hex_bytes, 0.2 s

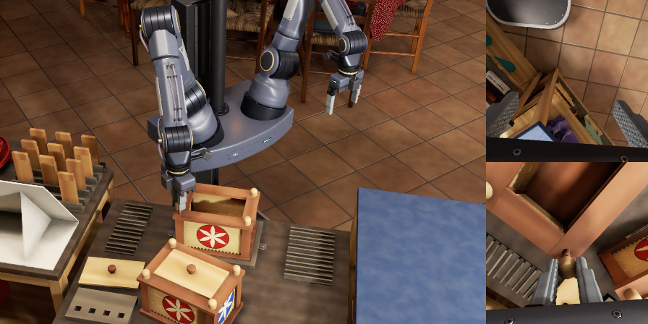R -132 1156 1274, 0 100 0, 58 0 -81, 20. L 373 1069 1685, 0 100 0, 77 0 64, 110. Base. Camera 1350, 3 62 79, 100 -4 0

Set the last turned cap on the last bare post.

8247F685D800800800FFF800800800800800800000800800800
